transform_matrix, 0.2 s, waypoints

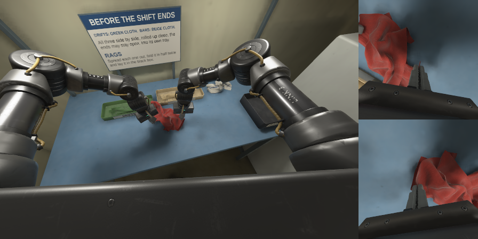R 533 -41 46, -1 6 -100, -3 100 6, 2. L 512 137 49, 7 -16 -98, -44 88 -17, 3. Base. Head -3 57. Camera 119 -4 672, 54 -3 -84, -5 -100 0
right matrix: -1.000 -0.026 -0.010 0.533 -0.027 0.998 0.064 -0.041 0.008 0.064 -0.998 0.046; gripper: 0.002
left matrix: -0.896 -0.439 0.066 0.512 -0.444 0.882 -0.162 0.137 0.013 -0.174 -0.985 0.049; gripper: 0.003
base: 0.000 0.000 0.000
head: -0.051 1.001

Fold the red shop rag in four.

right matrix: -1.000 -0.018 -0.016 0.534 -0.019 0.997 0.071 -0.041 0.014 0.072 -0.997 0.048; gripper: 0.000
left matrix: -0.893 -0.446 0.062 0.512 -0.450 0.878 -0.161 0.138 0.018 -0.172 -0.985 0.052; gripper: 0.001
